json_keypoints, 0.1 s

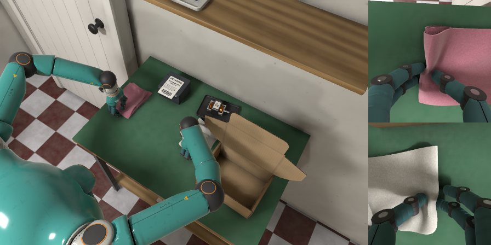R 548 -192 839, 9 -1 -100, -100 0 -9, 18, tips 0 -13 146, 12 28 147, -12 17 146. L 530 199 839, 6 0 -100, 100 1 6, 15, tips 0 12 146, 12 -15 147, -12 -25 147. Base. Camera 71 -486 2007, 42 29 -86, 58 -82 0
{"right": {"points": [537.9, -190.9, 958.6, 567.5, -191.6, 840.7, 529.5, -191.7, 837.4], "thumb": [0.0, -13.1, 146.0], "index": [11.5, 27.6, 146.7], "middle": [-11.5, 16.6, 146.5]}, "left": {"points": [522.4, 199.2, 958.7, 547.6, 199.3, 840.1, 512.8, 198.8, 837.8], "thumb": [0.0, 11.7, 145.9], "index": [11.5, -15.3, 147.2], "middle": [-11.5, -25.3, 147.4]}, "base": [0.0, 0.0, 0.000]}

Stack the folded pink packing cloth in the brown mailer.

{"right": {"points": [538.7, -191.3, 955.1, 559.9, -191.8, 836.5, 539.3, -191.9, 834.7], "thumb": [0.0, -8.0, 145.8], "index": [11.5, 26.6, 146.7], "middle": [-11.5, 12.5, 146.4]}, "left": {"points": [524.0, 199.8, 954.3, 542.9, 200.2, 835.3, 522.9, 199.9, 833.9], "thumb": [0.0, 5.7, 144.9], "index": [11.5, -9.3, 146.2], "middle": [-11.5, -23.3, 146.4]}}
